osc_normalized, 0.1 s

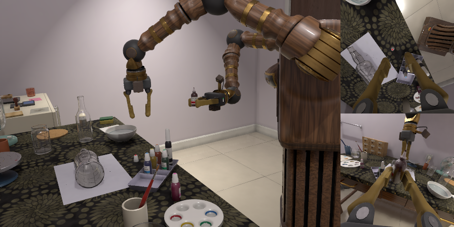R 429 -17 177, 53 84 4, 84 -53 -3, 22. L 584 141 176, 5 -11 -99, -88 -48 1, 36. Camera 148 1036 418, 33 -91 -25, -94 -33 -6

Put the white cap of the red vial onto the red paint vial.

[0.000, -0.001, -0.003, -0.005, -0.006, 0.006, 0.65, 0.027, 0.011, -0.120, 0.029, 0.021, 0.005, 0.28]
